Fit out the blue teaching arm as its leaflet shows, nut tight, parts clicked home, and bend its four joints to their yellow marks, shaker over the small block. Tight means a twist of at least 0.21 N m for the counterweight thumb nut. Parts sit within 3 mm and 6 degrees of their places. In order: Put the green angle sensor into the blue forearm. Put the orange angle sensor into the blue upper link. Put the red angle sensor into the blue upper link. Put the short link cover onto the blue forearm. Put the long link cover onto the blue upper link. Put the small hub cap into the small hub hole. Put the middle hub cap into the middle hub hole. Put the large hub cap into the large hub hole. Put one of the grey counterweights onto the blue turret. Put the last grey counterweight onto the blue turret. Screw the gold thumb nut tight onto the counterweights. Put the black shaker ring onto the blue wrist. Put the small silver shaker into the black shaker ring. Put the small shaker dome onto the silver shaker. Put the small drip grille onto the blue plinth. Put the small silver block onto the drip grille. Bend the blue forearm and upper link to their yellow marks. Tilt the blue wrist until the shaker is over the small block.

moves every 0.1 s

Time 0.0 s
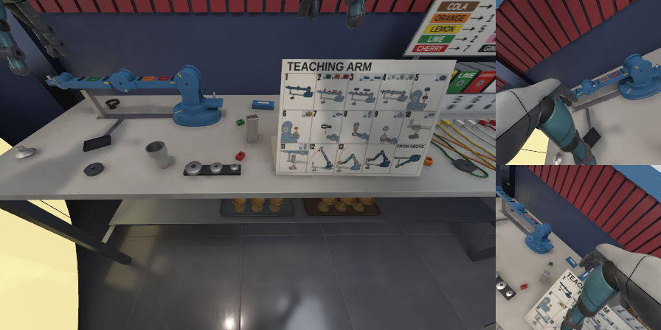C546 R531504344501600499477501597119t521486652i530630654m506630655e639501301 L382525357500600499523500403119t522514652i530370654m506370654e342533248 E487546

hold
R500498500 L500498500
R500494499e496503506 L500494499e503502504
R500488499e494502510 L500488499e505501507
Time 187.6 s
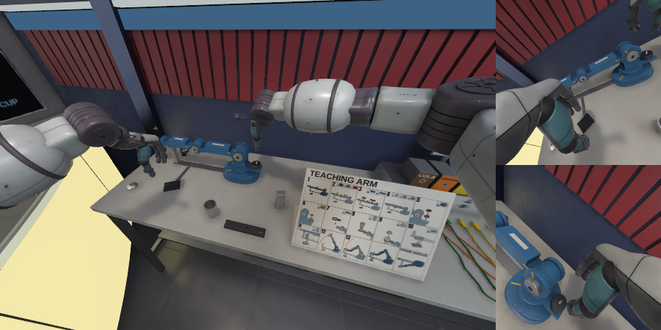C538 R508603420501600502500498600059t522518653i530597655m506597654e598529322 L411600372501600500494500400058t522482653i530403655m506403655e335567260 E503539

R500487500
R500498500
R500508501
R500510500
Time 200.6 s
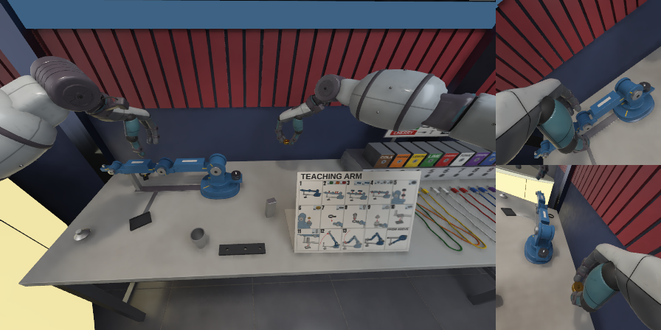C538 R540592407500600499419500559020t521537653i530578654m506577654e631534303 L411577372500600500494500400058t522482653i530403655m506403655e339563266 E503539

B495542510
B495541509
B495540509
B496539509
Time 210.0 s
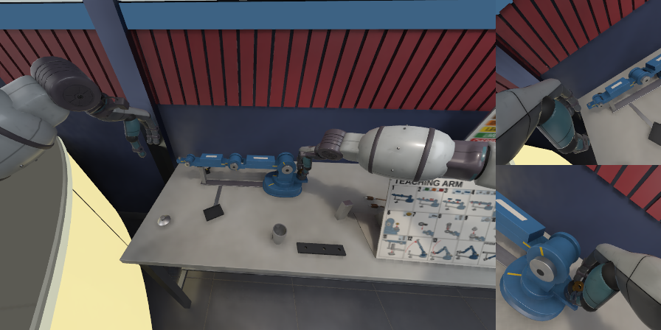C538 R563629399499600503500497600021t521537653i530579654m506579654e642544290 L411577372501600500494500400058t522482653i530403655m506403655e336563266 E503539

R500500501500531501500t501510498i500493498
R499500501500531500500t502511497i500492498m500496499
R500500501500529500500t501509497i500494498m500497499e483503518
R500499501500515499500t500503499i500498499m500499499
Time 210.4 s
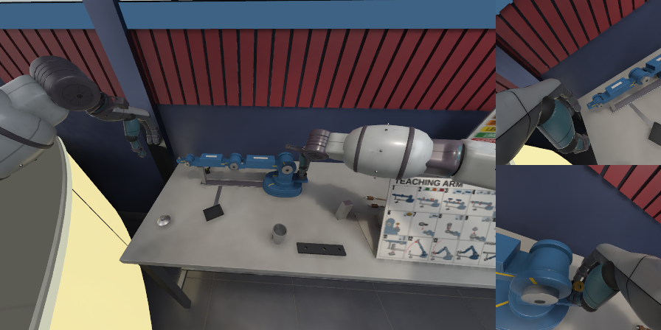C538 R563629399499600503540498592021t521537653i530579654m505579654e637546296 L411577372500600500494500400058t522482653i530403655m506403655e337563266 E503539

R500499500500499499500t500499500i500501500m500501500
R500499499500484499500
R501500499500474499500t500499500i499501500m500501500
R502500499500470499500t500499500i500501500m500501500e515494484
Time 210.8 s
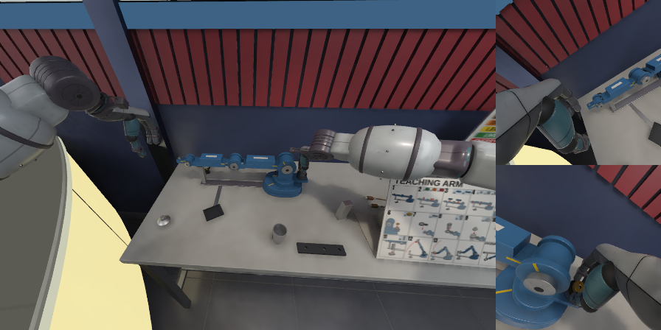C538 R563629399500600502516498599025t521536653i530581654m505580654e639545294 L411577372501600500494500400058t522482653i530403655m506403655e336563266 E503539

R501500500500469500500t500499500i500501500
R501500500500469500500m500501500
R501500500501471500500t500501500i500499500m501499500e508493490
R501499500501485501500t501500500i499500500m501500500
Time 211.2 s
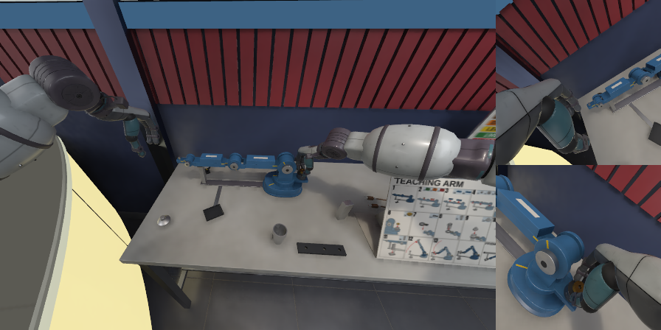C538 R563628399501600503475497597025t521535653i530581654m506580654e643543289 L411577372501600500494500400058t522482653i530403655m506403655e336563266 E503539

R501499500500501501500t501505499i500497499m500499500
R499501499499516501500t501511497i500494498m500497499
R499500501500526501500t501511497i500493498
R499500501500531501500
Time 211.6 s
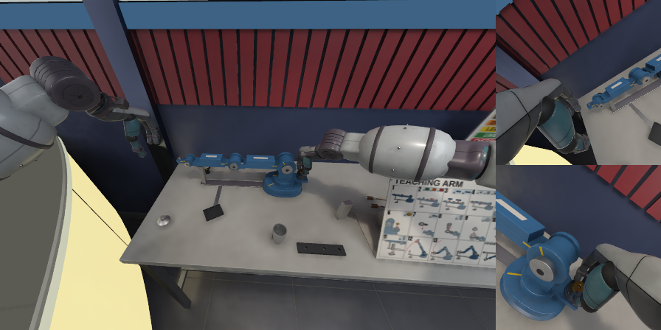C538 R563629399499600503500497600021t521538652i530580654m506579654e642544290 L411577372501600500494500400058t522482653i530403655m506403655e336563266 E503539

R499500501500531501500t502511498i500493499m500497499e487503515
R499500501500531500500
R499499501500529500500t502508498i500495498m500498499
R499500501500516499500t501503499i500498499m500499500
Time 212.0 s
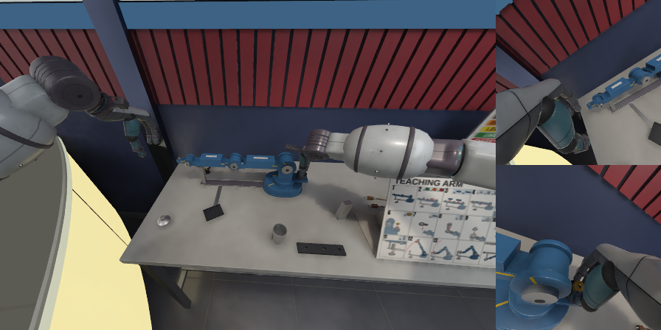C538 R563628399499600503540498592021t520538652i530580654m506579654e637546296 L411577372500600500494500400058t522482653i530403655m506403655e337563266 E503539

R500500501500499499500t500499500i500501500m501500500
R500500500500483499500m500501500e508495492
R501500499500474499500
R501500499500470499500
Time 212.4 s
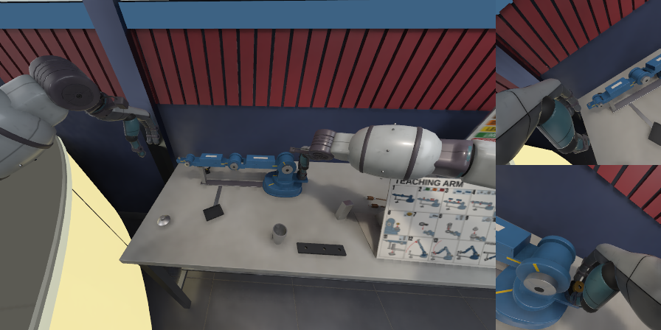C538 R563628399500600503516497599024t521536653i530581654m506581654e639545294 L411577372501600500494500400058t522482653i530403655m506403655e336563266 E503539

R501500500500469499500m500499500e513494485
R502500500500469500500t500502499
R501499500500471500500t501499500i499500500m500501500
R502500500500485501500i499501500m500501500
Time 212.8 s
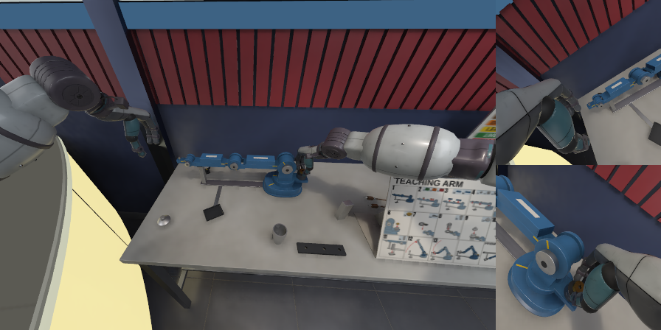C538 R563628399501600503475498597025t521536653i530581654m506581654e643543289 L411577372501600500494500400058t522482653i530403655m506403655e336563266 E503539

R501500501500501501500t501504500i500498500m500499500
R500500500500517501500t501510498i500494499m500496499e497502504
R499500500500526501500t501511497i500493498
R499500501500530501500t501511497i500493498
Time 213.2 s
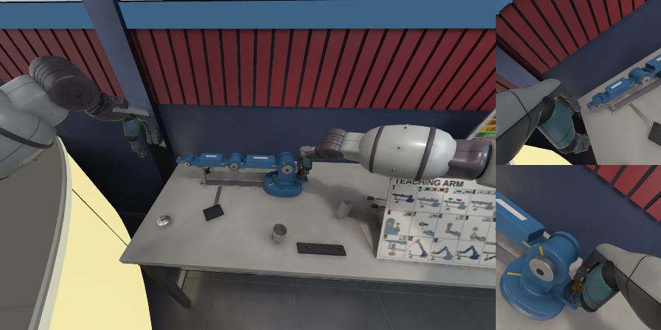C538 R563628399499600502500498600021t521538652i530580654m506579654e642543290 L411577372501600500494500400058t522482653i530403655m506403655e336563266 E503539

R499500501500531501500t502511497m500497499e487504514
R499500501500531500500i499492498
R499499501500530500500
R499500501500519500500t502512497
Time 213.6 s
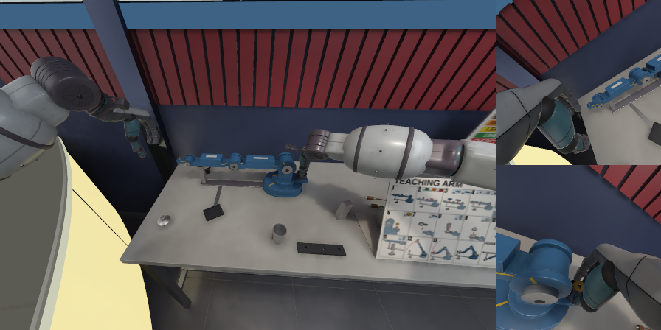C538 R563629399499600503541498591021t521538652i530580654m505579654e636546296 L411577372500600500494500400058t522482653i530403655m506403655e337563266 E503539

R499499501500508499500
R500499500t503512497
hold
R500500500500499500500t502509498i500494498
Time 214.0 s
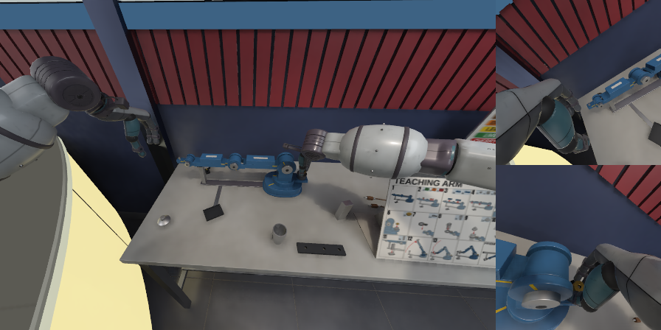C538 R563629399500600503543498590021t521538652i530580654m505579654e635547298 L411577372500600500494500400058t522482653i530403655m506403655e336563266 E503539

R500499501500496500500t500503500i500498500m500499500e502496499
R501499500500491500500t499500500i500501500m500501500e504495496
R501500500500482499500t499500500
R501499500500474499500t500500499i500501500m500502500
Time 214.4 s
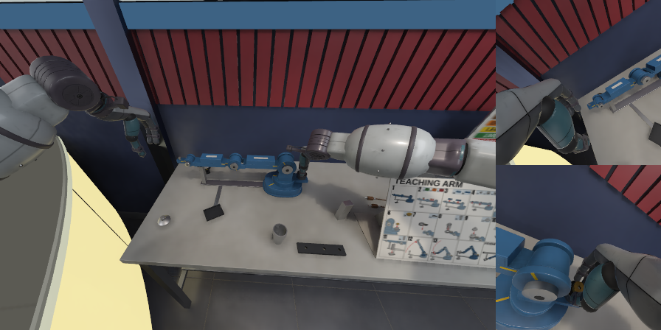C538 R563629399500600503526497597024t520536653i530581654m505580654e637545296 L411577372501600500494500400058t522482653i530403655m506403655e337563266 E503539

R502501499500470500500m500501500e515496484
R502500500500469500500
R502500500500469500500t499501500
R501500500501472500500t500498501
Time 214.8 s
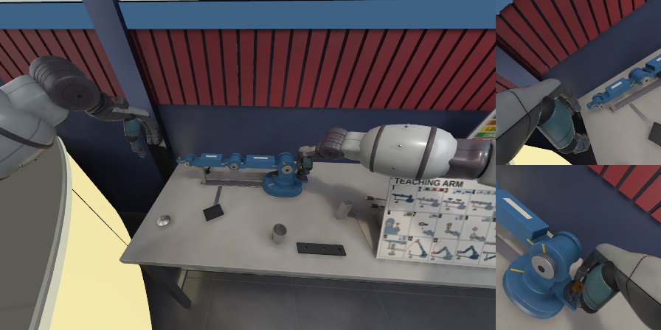C538 R563628399501600502483498598025t521535652i530581654m505581654e642543290 L411577372501600500494500400058t522482653i530403655m506403655e336563266 E503539

Rt501500501i500499500e504495495
R501500500500501501500t501506499i500496499m501499500
R499499500499516502500t501512497i500492498m501497499
R499501500499526502500t501507498i500496499m500498500
